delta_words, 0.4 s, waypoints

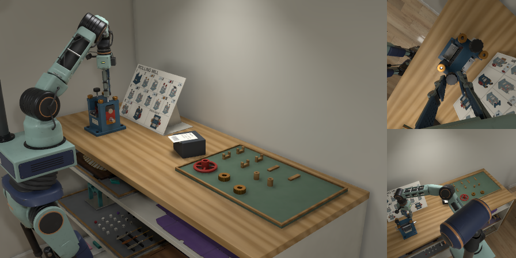R -423 617 2112, 0 100 0, -2 0 100, 32. Base. Camera 830, 0 36 93, 100 1 0

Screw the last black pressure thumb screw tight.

R right 0 cw 52 close 6 B500500500
